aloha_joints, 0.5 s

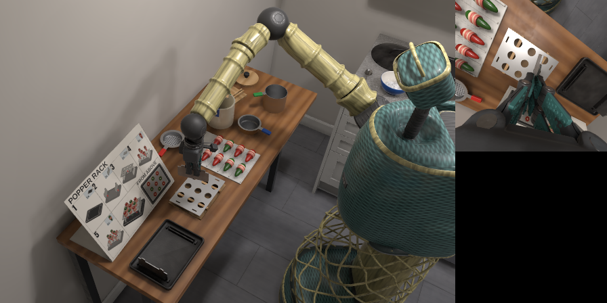R joints 125 24 51 99 -60 -66 71, 750 -56 185, 0 -1 -100, 25 97 -1, 2. Torso joints 652. Base. Camera 717 1006 1464, -6 -67 -74, -100 1 6
[2.176, 0.425, 0.891, 1.729, -1.045, -1.156, 1.248, 0.02, 0.652, 0.000, 0.000, 0.000]

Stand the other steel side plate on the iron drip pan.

[2.117, 0.204, 0.927, 1.553, -0.969, -1.139, 1.480, 0.00, 0.652, 0.000, 0.000, 0.000]
